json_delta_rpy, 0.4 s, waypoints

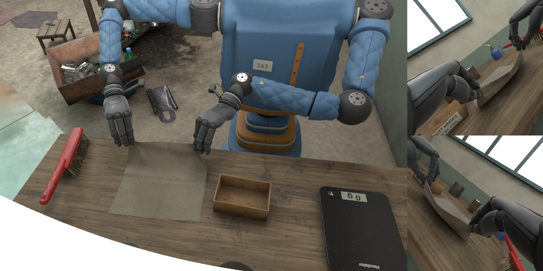R 506 -416 873, 51 24 -83, 75 35 56, 0, tips 16 42 124, 24 52 125, 6 49 125, -13 48 121. L 504 -210 872, 52 -25 -82, -74 35 -57, 0, tips 16 -39 124, 24 -51 125, 6 -49 125, -13 -48 121. Camera 1049 -83 1478, -69 -14 -71, -17 99 -4

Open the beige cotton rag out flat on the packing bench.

{"right": {"position": {"x": -40.3, "y": -0.2, "z": -44.9}, "rotation": {"roll": 0.5, "pitch": -0.1, "yaw": 0.1}, "thumb": {"thumb_x": 3.4, "thumb_y": 21.8, "thumb_z": -9.1}, "index": {"index_x": -0.9, "index_y": -13.4, "index_z": -5.7}, "middle": {"middle_x": 0.0, "middle_y": -7.9, "middle_z": -4.0}, "ring": {"ring_x": -0.4, "ring_y": 0.2, "ring_z": 0.0}}, "left": {"position": {"x": -38.2, "y": -0.1, "z": -42.9}, "rotation": {"roll": 0.1, "pitch": 0.1, "yaw": 0.5}, "thumb": {"thumb_x": 3.8, "thumb_y": -22.0, "thumb_z": -8.6}, "index": {"index_x": -0.9, "index_y": 13.8, "index_z": -5.6}, "middle": {"middle_x": 0.0, "middle_y": 6.7, "middle_z": -3.5}, "ring": {"ring_x": -0.4, "ring_y": 0.2, "ring_z": -0.1}}}
